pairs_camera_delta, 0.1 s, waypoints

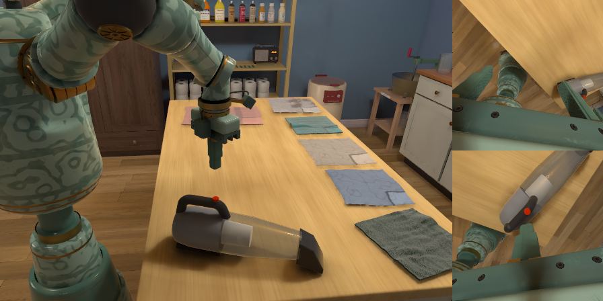R -25 28 742, -1 89 45, 67 33 -66, 0. L -128 -303 1009, -1 89 45, 67 33 -66, 110. Camera 609, 1 -89 -45

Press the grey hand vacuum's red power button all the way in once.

R: position x=+0 y=+32 z=+14 rotation rx=+0.0 ry=-0.1 rz=+0.0 | L: position x=-1 y=+0 z=+0
